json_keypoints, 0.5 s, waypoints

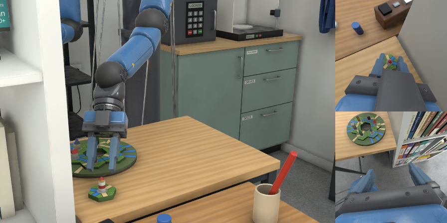R 481 -94 141, 47 42 -78, 76 -64 12, 94. L 748 311 73, 64 21 -74, 32 -95 0, 38. Base. Camera 1490 763 498, -88 -35 -33, -37 93 1
{"right": {"points": [424.6, -143.8, 234.0, 437.7, -57.7, 133.7, 524.6, -130.1, 147.6]}, "left": {"points": [671.3, 285.4, 162.3, 756.7, 283.5, 73.2, 738.5, 338.2, 73.2]}, "base": [0.0, 0.0, 0.000]}

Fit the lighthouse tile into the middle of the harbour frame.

{"right": {"points": [424.9, -143.9, 233.9, 438.0, -57.8, 133.6, 524.9, -130.2, 147.5]}, "left": {"points": [672.0, 285.5, 132.8, 757.3, 283.6, 43.6, 739.1, 338.3, 43.6]}, "base": [0.2, -0.1, 0.000]}
